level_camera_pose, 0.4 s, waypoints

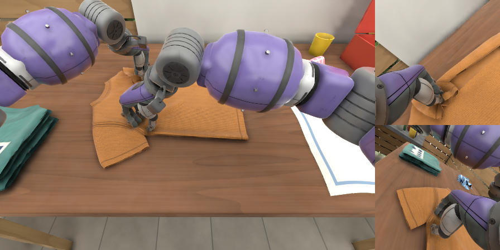R -112 335 295, 0 100 0, -91 0 42, 26, tips 15 28 123, 21 70 125, 4 69 125, -13 65 122. L -143 331 510, 0 100 0, -21 0 -98, 0, tips 14 -38 125, 22 -50 125, 4 -49 125, -13 -47 121. Base. Head 0 49. Camera 350, 0 75 66, 100 0 0
R472584324500600500409500542026t500500500i500500500m500500500r500500500 L464583378500600500479500402000t500500500i500500500m500500500r500500500 B500500500 E500500

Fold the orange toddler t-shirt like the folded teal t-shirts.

R472584324500600500409500542028t500498501i500501500r500499500 L464580377500600500479500402000t502482494i498510496m500503498 E500499
